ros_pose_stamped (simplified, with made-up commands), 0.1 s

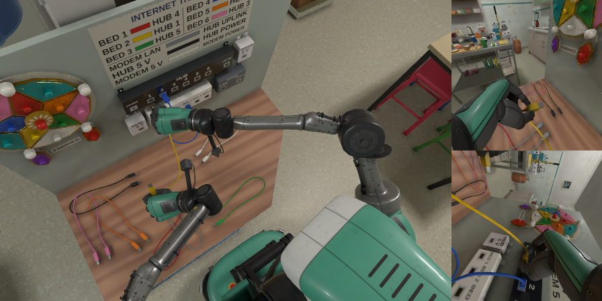R 668 131 345, 87 3 -50, 3 99 11, 3, tips 16 33 124, 16 58 125, 6 45 62, -11 43 56, -22 42 51. L 495 252 228, 54 3 -84, -9 -99 -9, 3, tips 16 -34 124, 16 -60 125, 6 -45 63, -10 -43 55, -22 -42 51. Base. Camera 237 261 1099, 28 -29 -92, -55 -83 9
right_pose: {position: {x: 0.6677, y: 0.1307, z: 0.3454}, orientation: {x: 0.042, y: 0.865, z: 0.040, w: 0.499}}
right_gripper: {position: 0.0030}
right_thumb: {thumb_x: 0.0155, thumb_y: 0.0333, thumb_z: 0.1236}
right_index: {index_x: 0.0158, index_y: 0.0577, index_z: 0.1253}
right_middle: {middle_x: 0.0063, middle_y: 0.0448, middle_z: 0.0623}
right_ring: {ring_x: -0.0106, ring_y: 0.0426, ring_z: 0.0557}
right_little: {little_x: -0.0223, little_y: 0.0419, little_z: 0.0508}
left_pose: {position: {x: 0.4946, y: 0.2522, z: 0.2279}, orientation: {x: -0.958, y: 0.058, z: -0.281, w: 0.030}}
left_gripper: {position: 0.0034}
left_thumb: {thumb_x: 0.0163, thumb_y: -0.0338, thumb_z: 0.1239}
left_index: {index_x: 0.0161, index_y: -0.0596, index_z: 0.1251}
left_middle: {middle_x: 0.0065, middle_y: -0.0448, middle_z: 0.0627}
left_ring: {ring_x: -0.0103, ring_y: -0.0428, ring_z: 0.0553}
left_little: {little_x: -0.0220, little_y: -0.0417, little_z: 0.0506}
base: {forward: 0.0000, left: 0.0000, turn_left: 0.000}

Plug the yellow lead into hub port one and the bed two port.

right_pose: {position: {x: 0.6711, y: 0.1301, z: 0.3502}, orientation: {x: -0.004, y: 0.859, z: 0.030, w: 0.511}}
right_gripper: {position: 0.0000}
right_thumb: {thumb_x: 0.0178, thumb_y: 0.0608, thumb_z: 0.1118}
right_index: {index_x: 0.0218, index_y: 0.0296, index_z: 0.1113}
right_middle: {middle_x: 0.0062, middle_y: 0.0448, middle_z: 0.0622}
right_ring: {ring_x: -0.0108, ring_y: 0.0428, ring_z: 0.0554}
right_little: {little_x: -0.0217, little_y: 0.0415, little_z: 0.0508}
left_pose: {position: {x: 0.4942, y: 0.2525, z: 0.2282}, orientation: {x: -0.957, y: 0.059, z: -0.282, w: 0.029}}
left_gripper: {position: 0.0000}
left_thumb: {thumb_x: 0.0180, thumb_y: -0.0457, thumb_z: 0.1199}
left_index: {index_x: 0.0178, index_y: -0.0477, index_z: 0.1208}
left_middle: {middle_x: 0.0064, middle_y: -0.0446, middle_z: 0.0629}
left_ring: {ring_x: -0.0107, ring_y: -0.0423, ring_z: 0.0558}
left_little: {little_x: -0.0214, little_y: -0.0414, little_z: 0.0513}
